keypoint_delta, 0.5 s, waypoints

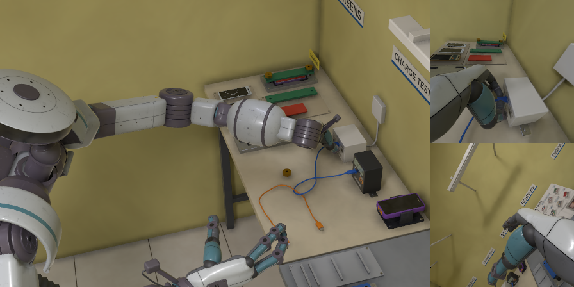R -5 980 943, 33 -8 94, 94 -6 -34, 119, tips 21 -14 152, 30 130 154, 6 130 155. L 305 1447 1754, 58 80 13, 30 -7 -95, 1, tips 22 -43 133, 27 -73 136, 9 -56 79. Base. Camera 1483, -4 63 78, 100 7 0

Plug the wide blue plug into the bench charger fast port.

R502500501500500500500502499 L500498497502499495500500503t500503500i500498500m500500500 B500499500
